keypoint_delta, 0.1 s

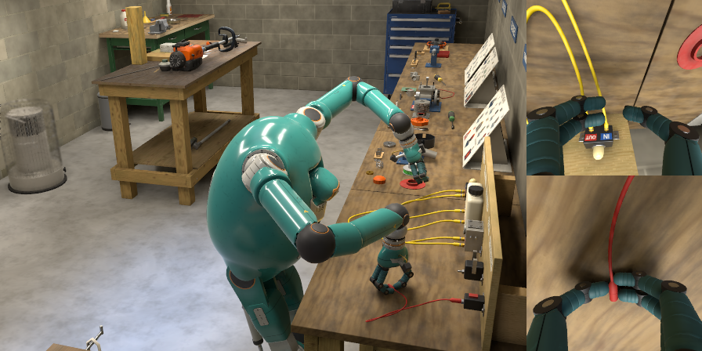R 333 955 1421, 1 100 0, -93 0 -36, 7, tips 0 -15 129, 12 7 130, -12 12 130. L 555 848 1963, 42 91 -3, 28 -10 96, 21, tips 0 19 130, 12 -18 131, -12 -19 130. Base. Camera 954, -1 38 92, 100 3 0

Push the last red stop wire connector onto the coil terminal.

R500502500493499497507499503t500511495i500494496m500491496 L500500500502500504499501495t500500500i500500500m500500500 B500500500
